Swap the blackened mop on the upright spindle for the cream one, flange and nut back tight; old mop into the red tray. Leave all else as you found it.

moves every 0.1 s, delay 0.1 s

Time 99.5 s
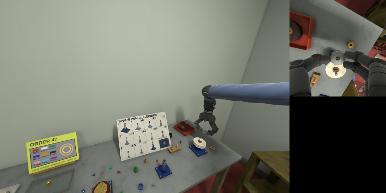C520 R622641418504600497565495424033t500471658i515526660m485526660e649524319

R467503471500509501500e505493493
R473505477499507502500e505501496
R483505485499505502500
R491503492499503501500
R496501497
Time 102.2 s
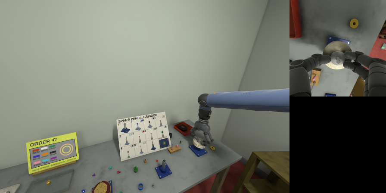C520 R610653407502600496556495417033t500471658i515526660m485526660e652528318

R498500499t500506498i500494498m500494498
Rt500502499i500498499m500498499
Rt500499500i500501500m500501500
Rt500498500i500502500m500502500
Rt500496500i500504500m500504500
Rt500495500i500505500m500505500
Rt500494501i500506500m500506500
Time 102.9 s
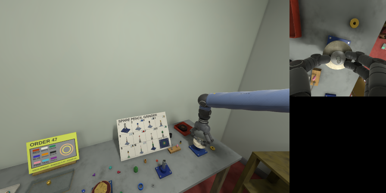C520 R610654407502600496556495417038t500468658i515529660m485529660e652528318

Rt500495502m500504500
R499499500t500496502i500502500
R499499500
Rt500497501
R499497499t500498501
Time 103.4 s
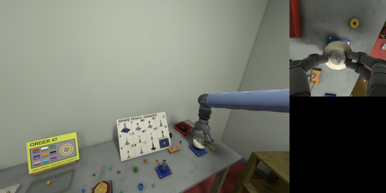C520 R610653408502600496556496417047t500464659i515533660m485533660e653528318

R499494499
R499487500
R500480500501501500500t500502500
R507476499501503500500t500503499
R517477499500505500500
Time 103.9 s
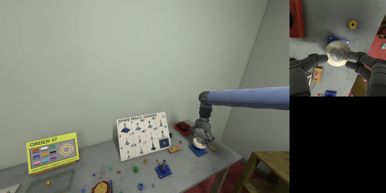C520 R611648408502600497555497416048t500463659i515533660m485533660e653526316

R529484501500508500500e507496491
R540493502501511500500e511501489
R545504502501512500500
R544513502502512500500
R537524501502512500500
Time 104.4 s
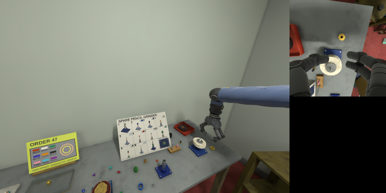C520 R630644409501600498539498408046t500465658i515533660m485533660e659524311

R527531501501511500500
R516534500501509500500
R508531500501507499500
R503522499501505499500
R500513499
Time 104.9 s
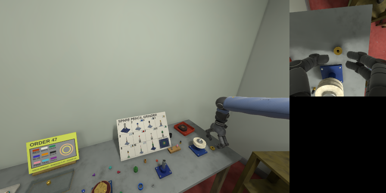C520 R641661410500600499523499403046t500465658i515533660m485533660e663536309

R500504499501501500500
R499500499
hold
hold
R499502499t500503500i500496500m500496500
R499506499
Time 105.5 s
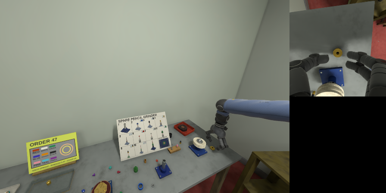C520 R642664410500600500521500402046t500465658i515533660m485533660e664539309

R499512499t500503500
R499516499t500503500i500499500m500499500e497510506
R499517499t500501500
R499515500
R498513500
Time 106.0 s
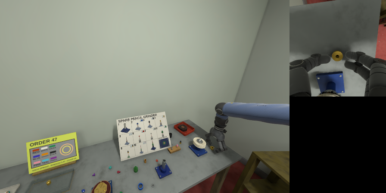C520 R642671410500600500521500402038t500469658i515530660m485530660e664542310

R499509499
R499504499
R499501499
hold
hold
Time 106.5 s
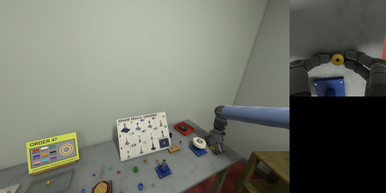C520 R642676410500600500521500402039t500469658i515530660m485530660e664545311

Rt500505500i500495500m500495500
hold
Rm500495500
Rt500503500i500495500m500495500
Ri500495500m500495500
Rt500503500i500495500m500495500
